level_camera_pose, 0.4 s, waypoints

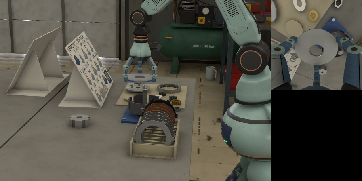R 24 500 1843, -1 100 2, 0 2 -100, 115, tips 0 -67 147, 56 32 148, -56 32 147. Base. Camera 644, 0 29 96, 100 -1 0
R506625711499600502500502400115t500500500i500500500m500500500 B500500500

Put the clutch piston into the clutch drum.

R510627689499600500487500401100t500506501i490495501m511494501
